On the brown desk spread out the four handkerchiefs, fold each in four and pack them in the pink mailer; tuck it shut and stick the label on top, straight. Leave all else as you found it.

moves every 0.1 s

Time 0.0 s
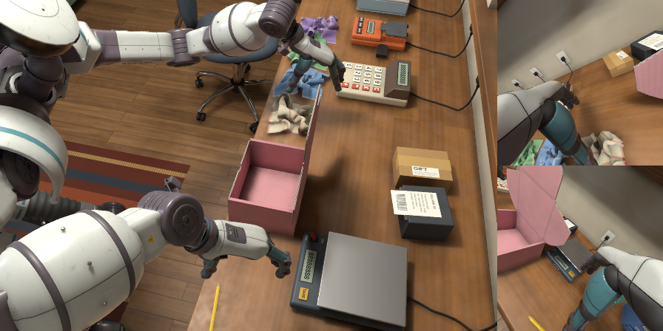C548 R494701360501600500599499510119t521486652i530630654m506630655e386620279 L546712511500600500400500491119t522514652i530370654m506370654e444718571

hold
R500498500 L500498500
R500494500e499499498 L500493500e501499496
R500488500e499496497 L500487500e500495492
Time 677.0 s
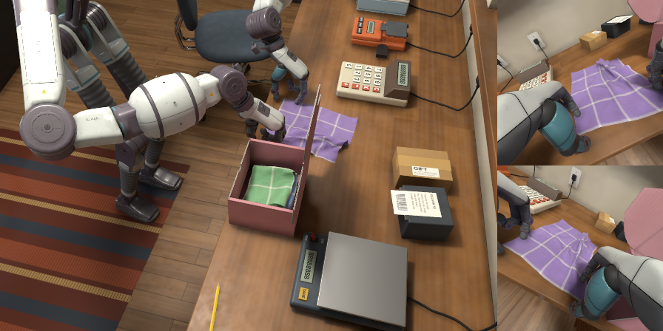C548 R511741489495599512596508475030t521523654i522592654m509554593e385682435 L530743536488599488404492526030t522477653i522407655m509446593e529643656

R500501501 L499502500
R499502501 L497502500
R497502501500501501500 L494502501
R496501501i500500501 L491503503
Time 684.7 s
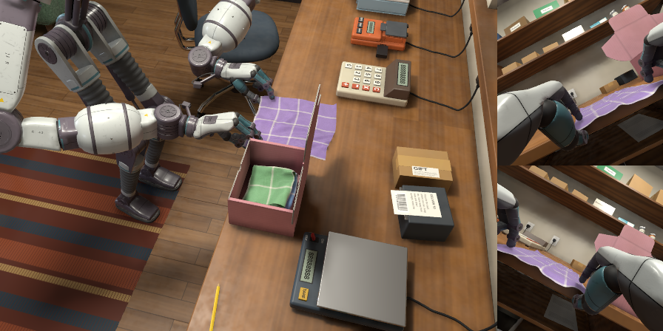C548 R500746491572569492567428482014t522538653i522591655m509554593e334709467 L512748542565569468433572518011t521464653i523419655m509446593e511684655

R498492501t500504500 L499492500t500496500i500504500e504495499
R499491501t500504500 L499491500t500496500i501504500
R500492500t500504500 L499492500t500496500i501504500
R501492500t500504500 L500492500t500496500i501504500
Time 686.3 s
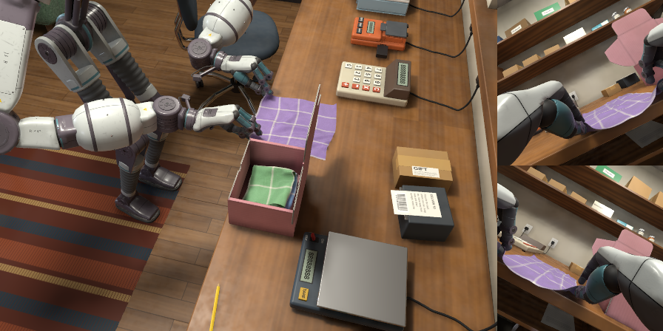C548 R500739491572569492567428482000t521555653i523585655m509554593e335705462 L512740542565569468433572518000t522450654i525432656m509446591e513680656

Ri500495500 Lm500500496
Ri501495500 Lm500500496
Ri501494500 Lm500500496
Ri501495500 Lm500500496
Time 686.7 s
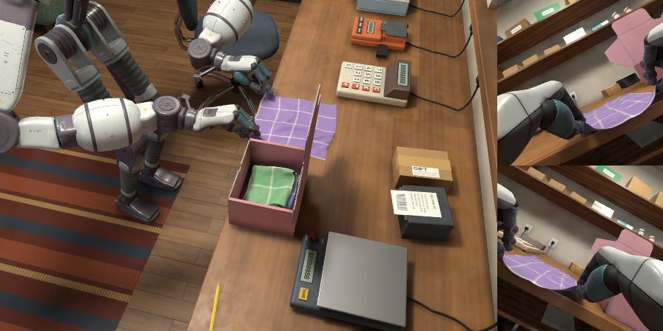C548 R500739491572569492567428482000t522555653i524578655m509554593e335705462 L512741542565569468433572518000t521447653i528431656m509446586e513680656

Ri501495500 Lm500500496
Ri501495500 Lm500500496
Ri500494500 Lm500500497
Ri500493500 Lm500499498
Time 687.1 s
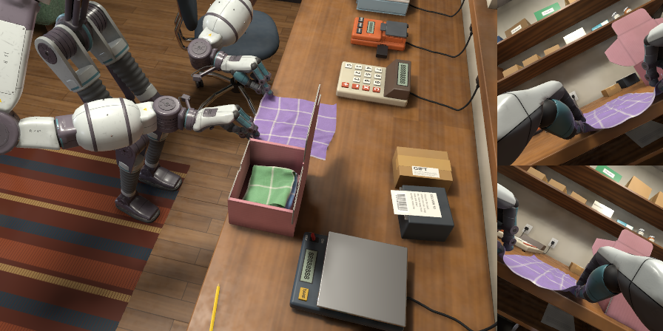C548 R500739491572569492567428482000t522554654i524574656m508554593e335705462 L512741542565569468433572518000t521447653i528431656m509446581e513680656

Ri501492499 Lm500499498
Ri501491498 Lm500498498
Rt500507497i501491497m500500499
Rt501514495i502485495m500500496
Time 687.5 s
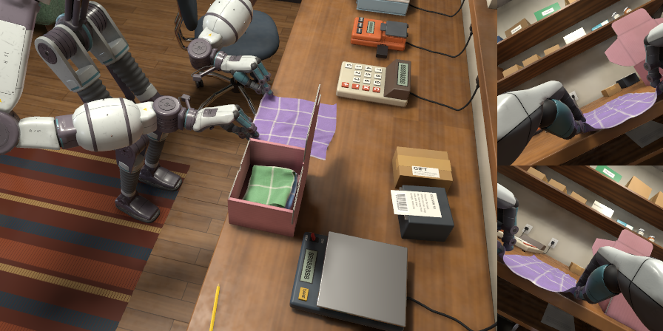C548 R500739491572569492567428482000t521551654i524571656m508554593e335705462 L512741542565569468433572518000t521447653i528431656m509444578e513680656

Rt502520493i504480493
Rm500500496
Rm500500496
Rm500500496
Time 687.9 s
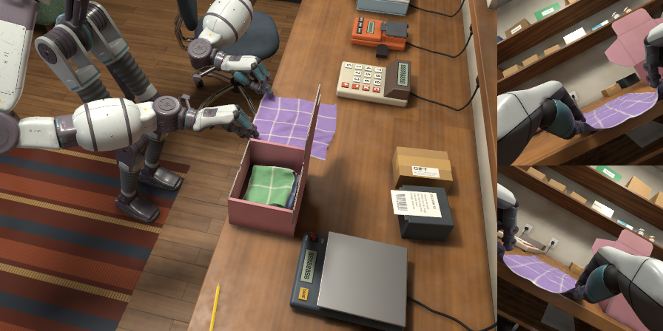C548 R500739491572569492567428482000t523552654i526571656m509554587e335705462 L512741542565569468433572518000t521447653i528431656m509444578e513680656

Rm500500496
Rm500500496
Rm500500496
Rm500500496
